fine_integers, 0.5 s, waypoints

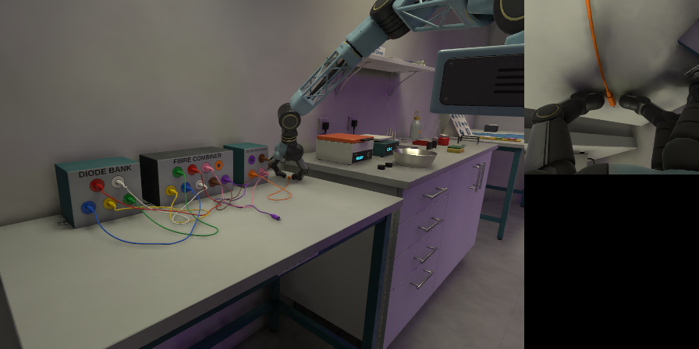R 805 -353 7, 19 -32 -93, 94 34 7, 22, tips 0 -24 158, 30 124 157, 0 22 160, -30 125 157. Camera 68 702 330, 62 -74 -24, -76 -65 2
80453,-35319,704,16186,22664,-2224,2227,0,-2367,15793,3034,12445,15687,0,2190,15993,-3034,12477,15695

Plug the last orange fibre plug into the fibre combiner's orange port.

80467,-35235,661,16183,22654,-2207,766,0,-1687,15775,3034,12460,15756,0,1273,16001,-3034,12489,15684
